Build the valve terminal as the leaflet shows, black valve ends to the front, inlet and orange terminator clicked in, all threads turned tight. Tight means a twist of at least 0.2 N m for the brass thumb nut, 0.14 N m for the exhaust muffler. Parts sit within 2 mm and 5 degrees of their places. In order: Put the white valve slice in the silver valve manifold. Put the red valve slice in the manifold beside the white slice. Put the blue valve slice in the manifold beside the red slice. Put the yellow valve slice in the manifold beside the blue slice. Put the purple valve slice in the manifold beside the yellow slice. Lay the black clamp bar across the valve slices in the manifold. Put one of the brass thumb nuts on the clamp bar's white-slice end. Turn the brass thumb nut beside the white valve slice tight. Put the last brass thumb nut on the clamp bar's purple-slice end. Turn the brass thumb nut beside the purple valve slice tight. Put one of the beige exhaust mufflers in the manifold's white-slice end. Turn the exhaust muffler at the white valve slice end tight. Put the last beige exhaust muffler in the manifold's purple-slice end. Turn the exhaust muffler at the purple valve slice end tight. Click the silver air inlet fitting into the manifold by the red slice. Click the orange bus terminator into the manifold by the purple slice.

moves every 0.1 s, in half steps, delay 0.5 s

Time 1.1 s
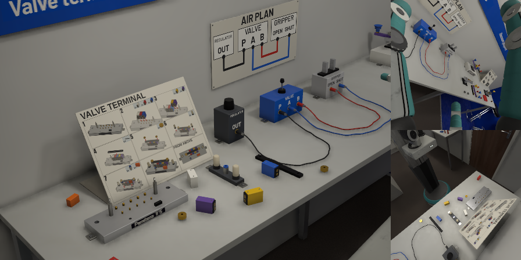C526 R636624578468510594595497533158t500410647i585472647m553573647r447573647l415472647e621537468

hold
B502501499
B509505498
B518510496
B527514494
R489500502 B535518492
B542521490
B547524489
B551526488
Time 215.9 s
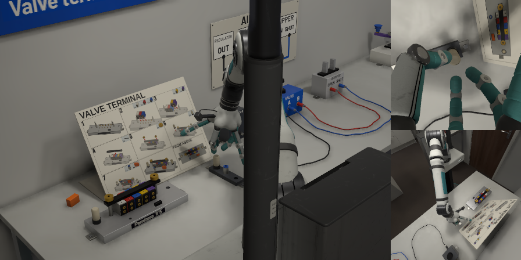C526 R510706636476597505549508587029t500478646i613464629m514518647r487518646l387463629e529596544

R498538500t500501500m498498500r501499500
R499532498t500504500m496496500r503496500
R500520498
Rt500504500m497495499r503496500
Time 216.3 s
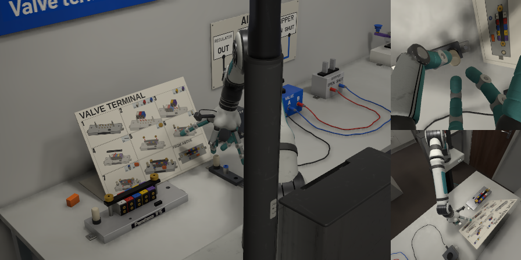C526 R510707636476597505549508587029t500478646i613464629m514518647r487518646l387463629e529597545

Rt500504500m497495499r503496500
Rt500504500m497495500r503496500
R499498498t500501500m500499500r500499500
Rt500504497i499500501m498497497r502497497l502500501
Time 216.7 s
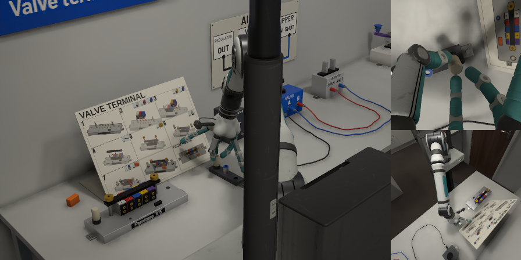C526 R509714637476597505549508587026t500479646i613464629m512517647r488517646l387463629e529599547

Rt500508495i496501504m496494495r504495496l505501504
R500498498t500510494i494502505m494492494r505493495l506502505
R500492498i494502505l506502505
R500484498i494502505m495493496l506502505
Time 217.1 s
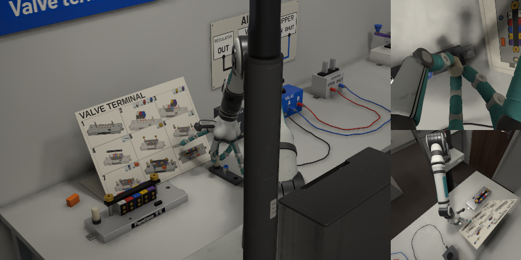C526 R509715636476597505549508587018t500482647i613464629m510513647r490514647l387463629e529600547

R499466496i494502505l506502505
R494450490503494497500i494502504l506502504
R473444477513472489500i494502504l506502504
R452446461521448481500t500508496i493502504l506502504
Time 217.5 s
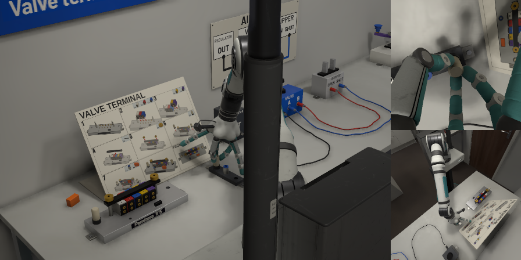C526 R509716637476597505549508587016t500483646i610464632m509512646r491513646l391464632e529600547

R440458452529432476500i493502504l507502504
R439472447533424476500i493502504l507502504
R438484445528420478500i493502504l507502504
R437488447518416480500
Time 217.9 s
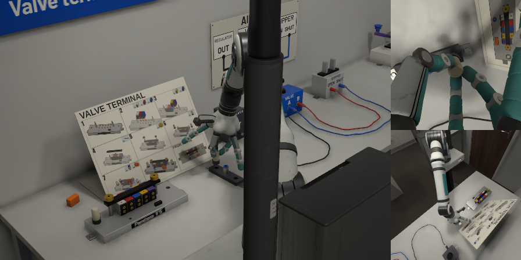C526 R508708635478597506545505589016t500483646i601467639m509513646r491513646l399467638e527594542

R436494451503416482500
R438500451486416484500
R442506454469418486500
R445510459460422488500l501501500
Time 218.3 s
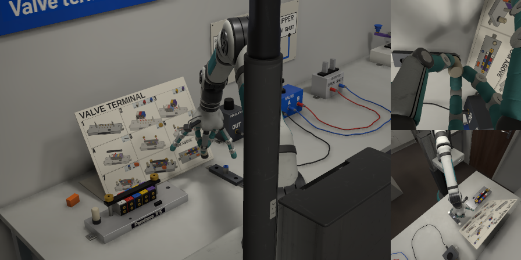C526 R497701627488598518501482598016t500483646i595469642m509512646r491513646l405469642e522584532

R447516464459430491500
R455522468462442496500
R471528476474462497500
R485530486488482499500
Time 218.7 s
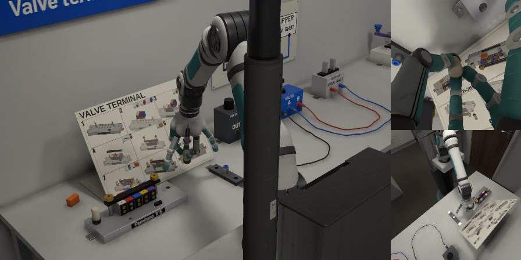C526 R483699615490599514439483578016t500483646i590471645m509512646r491513646l410470645e516581526

R496522493
R501512496500500502500
R502504499
hold
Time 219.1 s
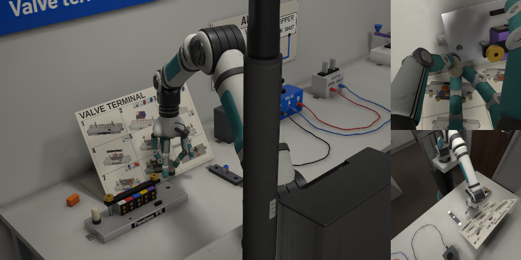C526 R472703607499598481407506537016t500483646i590471645m509512646r491513646l411471645e507592536

hold
hold
hold
hold
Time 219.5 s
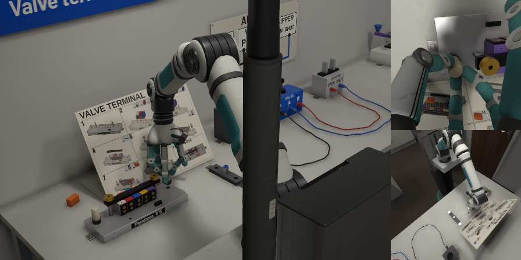C526 R470708605501597476405508529016t500483646i590471645m509512646r491513646l411471645e505596539

R502500500
hold
R502498499
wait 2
R502500499502498500500
R503502497504498501500
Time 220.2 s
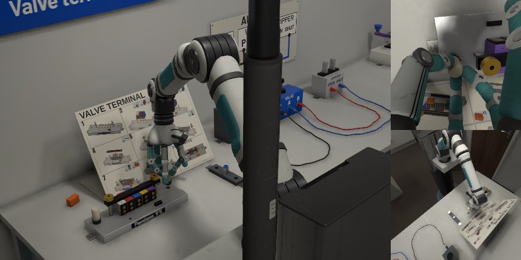C526 R470709605500597476405508529016t500483646i590471645m509512646r491513646l411471645e505597539

R501504496503498503500
R501506496
R502508499
R502510500
R502506500
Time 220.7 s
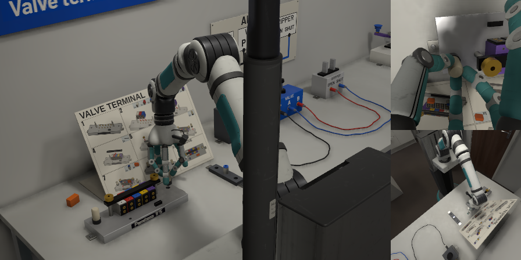C526 R470709605500597477404507529016t500483646i590471645m509512646r491513646l411471645e505597539

hold
R503498497i499500500m494492495
hold
hold
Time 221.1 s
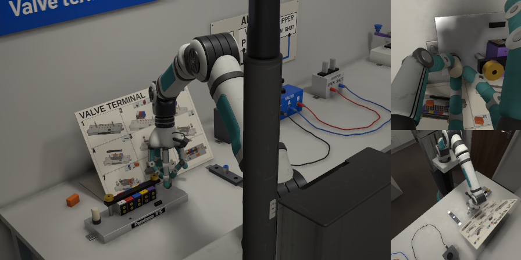C526 R470711605499597478404506528016t500483646i590471645m509512646r491513646l411471645e505596539

R504498499500550500500
R505498497500598500500
R505498497500616500500
R505498497500618500500
R505498495500616500500
R505498495500612500500
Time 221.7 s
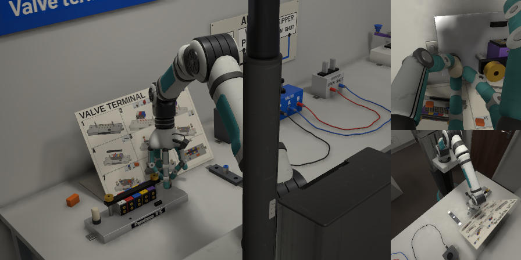C526 R470712605499597478404506528016t500484646i589471645m509513646r491513646l411471645e505597539

R503498495502604500500
R503498497502596500500
R501498496500576502500t500504498m496496497r502496498
R503498497499538504500t500501500m499500500r500499500
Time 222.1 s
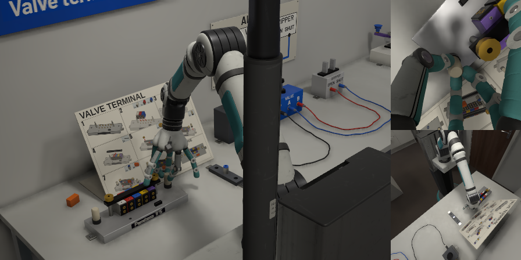C526 R470712605484598485454506589016t500483646i589471645m509512646r491513646l411471645e510592536

R503498497499492504500t500499500m500501500r500501500
R502498499500444502500m500501500r499501500
R502498500498412500500t500499499m500500499
R500498502498398500500m501500499r499501499
